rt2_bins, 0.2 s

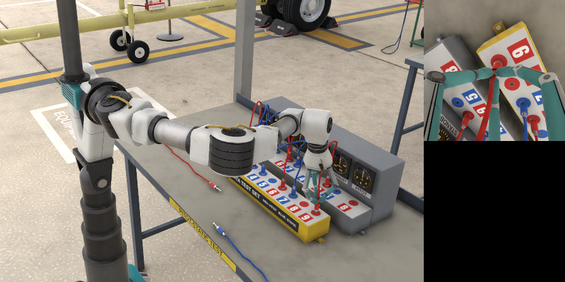R 555 -503 127, 17 0 -99, -48 87 -9, 6, tips 0 -10 199, 9 5 200, -8 5 199. Base. Camera -408 -1311 1020, 49 72 -49, 83 -56 1

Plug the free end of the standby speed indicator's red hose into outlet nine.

0 128 128 128 128 128 128 250 128 141 122 110 118 119 144 118 120 128 128 128
